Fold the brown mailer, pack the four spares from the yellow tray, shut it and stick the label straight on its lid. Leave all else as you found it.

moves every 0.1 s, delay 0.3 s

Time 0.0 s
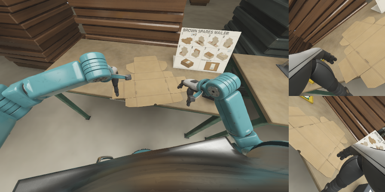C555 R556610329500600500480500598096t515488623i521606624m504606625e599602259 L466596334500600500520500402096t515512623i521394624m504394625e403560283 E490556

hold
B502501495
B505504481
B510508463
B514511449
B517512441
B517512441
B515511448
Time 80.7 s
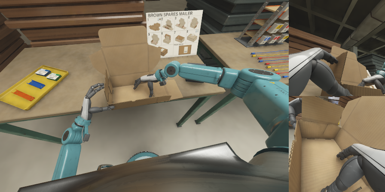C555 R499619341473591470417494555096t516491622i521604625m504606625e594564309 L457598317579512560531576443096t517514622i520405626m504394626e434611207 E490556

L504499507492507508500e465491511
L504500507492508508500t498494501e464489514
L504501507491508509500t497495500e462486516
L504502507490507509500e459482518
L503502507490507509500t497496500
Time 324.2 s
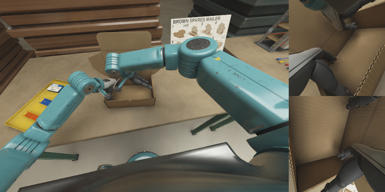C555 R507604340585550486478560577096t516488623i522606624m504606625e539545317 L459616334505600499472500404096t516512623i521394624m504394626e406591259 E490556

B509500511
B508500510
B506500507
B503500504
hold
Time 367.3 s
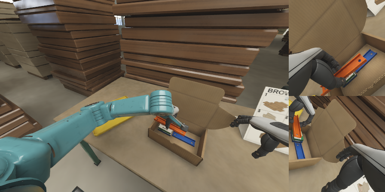C536 R591581301505598519495481598088t515496625i521598625m504599625e633542208 L536599325500600500445500417021t515474625i521438626m504437625e455576321 E524537

L501545500e491519490
L500538500e492514492
L499527500
L499518500t501490497i499507498m500502499
L500509501t500497500i500502500m500501500
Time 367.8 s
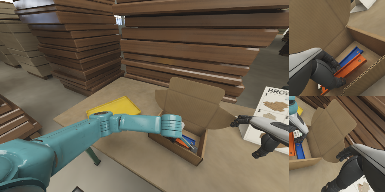C536 R591581301505598519494481598088t515496625i521598625m504599625e633542208 L541620322500600500445500416021t515474625i521438626m504437625e457585316 E524537

L500503500t500501500i500499500m500499500
Lt500501500i500498500m500498501
Lt500501500i500498500m500496501
Lt500501500i500497500m500495501
Lt500504500i500493500m500491501
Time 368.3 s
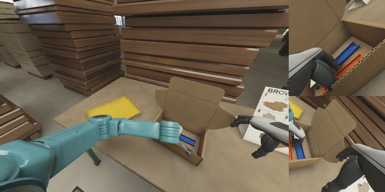C536 R591581301505598519494481598088t515496625i521598625m504599625e633542208 L541624322500600501445501416024t515477625i521437626m504438624e456587315 E524537

Li500492500m500489501
Lt500501499m500488501
Lt500498499i500498499m500490501
hold
hold
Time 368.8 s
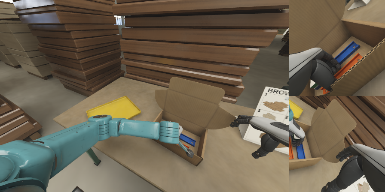C536 R591581301505598519494481598088t515496625i521598625m504599625e633542208 L541624322500600501445501416036t515480625i521429626m504430625e456587315 E524537

hold
L500492500m501499501
L500481500
L500467500m500503500
L499458501t500504501i500495501m499500500
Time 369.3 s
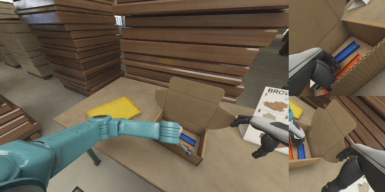C536 R591581301505598519494481598088t515496625i521598625m504599625e633542208 L541623322500600500445500416036t515478624i521429625m504424625e456587315 E524537

L495454504t500510500i500490500m499494499e504479512
L488455508501501500500t500515500i500485500m500487500e496477513
L477463516502502499500t500518500i500483500m500483500
L469471522502504499500t500519500i500482500m500482500
L464476525503505499500
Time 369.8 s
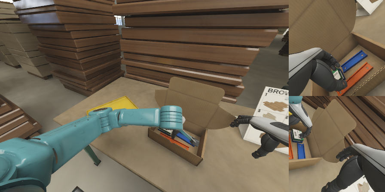C536 R591581301505598519494481598088t515496625i521598625m504599625e633542208 L539602324500600501445501417051t515486624i521420625m504420625e457578320 E524537

L463478525503505499500i500493500
L461480524503505499500
L459482521504506498500
L455484516505508498500
L453486511506509497500e438485484
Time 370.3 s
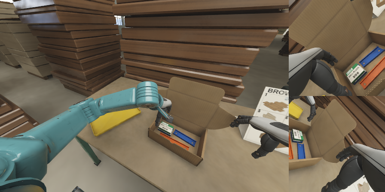C536 R591581301505598519494481598088t515496625i521598625m504599625e633542208 L520589336503600506438507422088t515505624i521401626m504402625e436571323 E524537

L452488508506510497500
L454490505506510497500
L471494503504506499500
L490498501501502500500
hold
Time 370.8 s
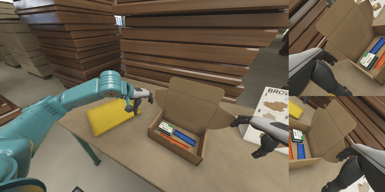C536 R591581301505598519494481598088t515496625i521598625m504599625e633542208 L496582342510598516426518435088t515505624i521401626m504402625e404563312 E524537

hold
hold
hold
B500504495
B502517481
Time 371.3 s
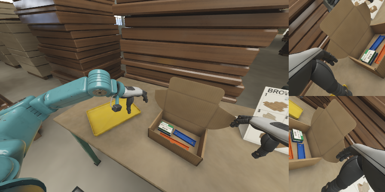C536 R591581301505598519494481598088t515496625i521598625m504599625e633542208 L493581342510598517425519436088t515505624i521401626m504402625e401562310 E524537

B505532465
L497501502 B506541454
B506542453
B505534462
B503519479
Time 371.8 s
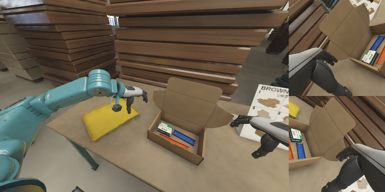C536 R591581301505598519494481598088t515496625i521598625m504599625e634542208 L493581342510598516425519436088t515505624i521401626m504402625e401562310 E524537

hold
hold
hold
hold
hold
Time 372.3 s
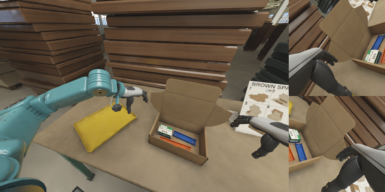C536 R591581301505598519495481598088t515496625i521598625m504599625e633542208 L493581342510598516425519436088t515505624i521401626m504402625e401562311 E524537

hold
hold
Le502506500
Le507516499
Le511524499
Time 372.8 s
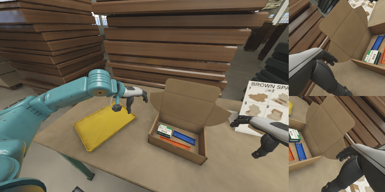C536 R591581301505598519494481598088t515496625i521598625m504599625e633542208 L493581342510598517425519436088t515505624i521401626m504402625e401562310 E524537

Le514527498
Le516529498
Le519529497
Le517524497
hold
